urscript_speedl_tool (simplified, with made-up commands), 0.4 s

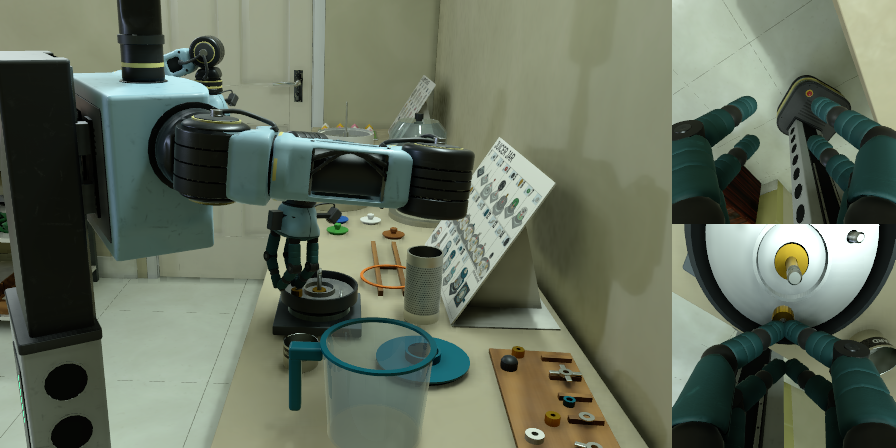R -70 435 1035, -11 99 -9, 62 0 -78, 0, tips 18 -6 131, 19 6 132, -19 7 131, -19 -5 131. L -271 306 1442, 0 100 0, 85 0 -53, 42, tips 18 29 131, 19 -29 131, -19 -29 131, -19 29 131. Base. Camera 521, 1 31 95, 100 -2 0

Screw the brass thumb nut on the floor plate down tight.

right: speedl(in_tool([0.012, 0.032, -0.002, -0.28, 0.01, -1.92]), a=5)
right: rq_move(255)
right: set_thumb([0.000, 0.000, 0.000])
right: set_index([0.000, 0.000, 0.000])
right: set_middle([0.000, 0.000, 0.000])
right: set_ring([0.000, 0.000, 0.000])
left: speedl(in_tool([0.000, 0.000, 0.000, 0.00, 0.00, 0.00]), a=5)
left: rq_move(158)
left: set_thumb([0.000, 0.000, 0.000])
left: set_index([0.000, 0.000, 0.000])
left: set_middle([0.000, 0.000, 0.000])
left: set_ring([0.000, 0.000, 0.000])
set_base([0.000, 0.000, 0.000])
